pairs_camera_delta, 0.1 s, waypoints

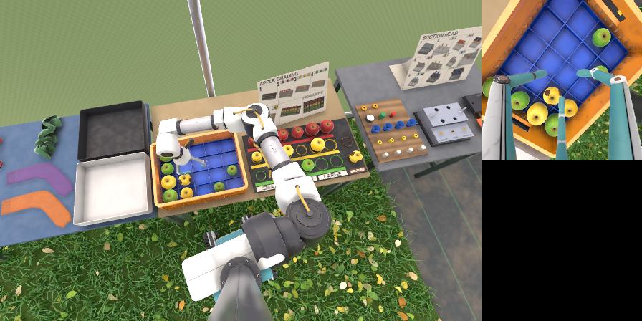R -234 22 1167, 16 26 95, 38 87 -31, 72, tips 0 -43 199, 37 21 199, -36 21 199. Base. Camera 1252, 0 -36 -93

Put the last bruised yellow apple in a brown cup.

position x=-88 y=+52 z=-12 rotation rx=-0.7 ry=+0.3 rz=-3.4 grip=+1 thumb thumb_x=+0 thumb_y=+0 thumb_z=+0 index index_x=+0 index_y=+0 index_z=+0 middle middle_x=+0 middle_y=+0 middle_z=+0 | base forward=+0 left=+0 turn_left=+0.0
